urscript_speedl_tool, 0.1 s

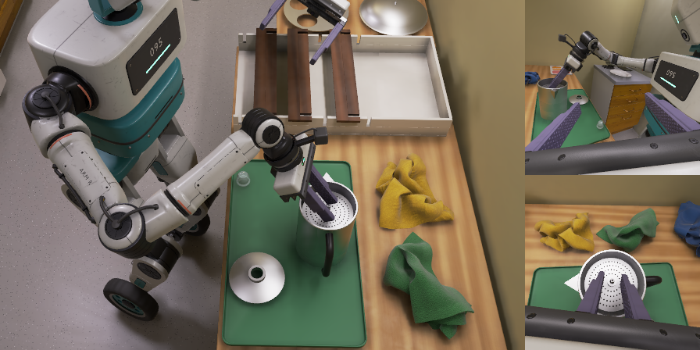R 141 983 631, 53 84 -12, -21 0 -98, 32. L 66 857 1001, -53 18 -83, -82 -34 46, 128. Camera 1146, 0 81 59, 100 0 0

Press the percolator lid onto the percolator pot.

speedl(in_tool([0.010, 0.045, -0.131, -0.03, 0.00, 0.04]), a=5) # right
rq_move(184) # right
speedl(in_tool([0.000, 0.000, 0.000, 0.00, 0.00, 0.00]), a=5) # left
rq_move(0) # left
